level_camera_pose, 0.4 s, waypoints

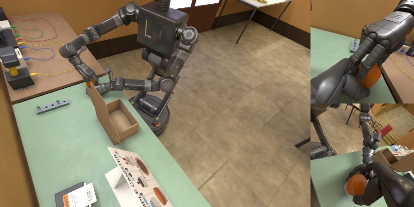R -327 765 799, 0 100 0, 92 0 -40, 68, tips 15 5 124, 24 88 125, 7 88 125, -10 40 66, -22 39 60. L -323 827 796, -59 59 56, 69 0 73, 51, tips 15 -15 124, 24 -80 126, 7 -81 126, -10 -43 56, -22 -41 51. Base. Camera 1648, 11 76 65, 99 -14 0
R418691450500600500592500460068t500500500i500500500m500500500r500500500l500500500 L419707449441559556569500573051t500500500i500500500m500500500r500500500l500500500 B500500500

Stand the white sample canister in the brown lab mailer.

R418693450500600500592500460057t500505500i500495500m500495500 L419707449441559556569500572036t503465490i498518497m499518496r501501500 B501501500
